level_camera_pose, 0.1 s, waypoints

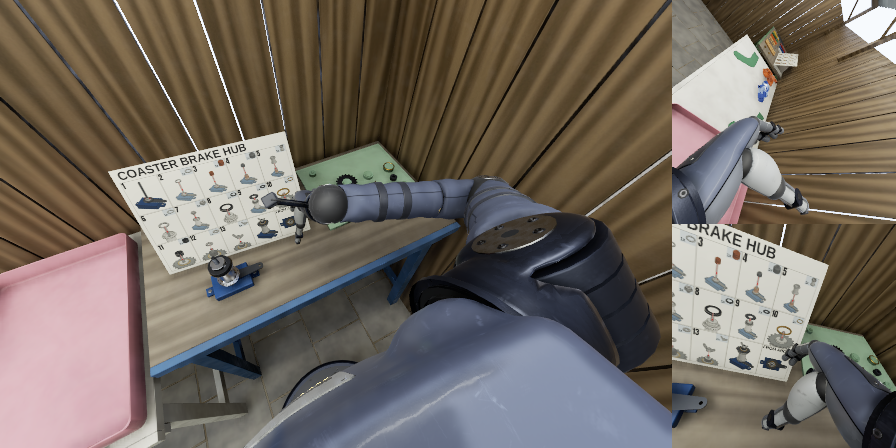R -102 532 382, -31 95 -6, -14 2 99, 87, tips 15 -4 125, 23 98 125, 6 98 125, -10 40 66, -21 39 60. L -610 179 7, -60 -7 80, 75 -40 53, 96, tips 15 12 123, 21 -106 124, 4 -106 125, -13 -107 122, -28 -104 102. Base. Head -36 55. Camera 1517, 0 82 58, 100 0 0
R475633345469595494486502599087t500500500i500500500m500500500r500500500l500500500 L348545252440493580575460553096t500500500i500500500m500500500r500500500l500500500 B500500500 E500500

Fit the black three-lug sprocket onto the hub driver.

R488637357473596496489501599087r500501500 L347545252 E501500
